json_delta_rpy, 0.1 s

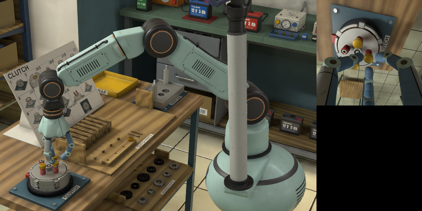R 460 396 130, 0 0 -100, -94 33 0, 27, tips 0 -21 147, 19 11 147, -19 10 146. Base. Camera -476 1502 1049, 41 -79 -46, -88 -47 3

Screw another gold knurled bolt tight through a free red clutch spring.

{"arm": {"position": {"x": 0.5, "y": 2.7, "z": -4.1}}}
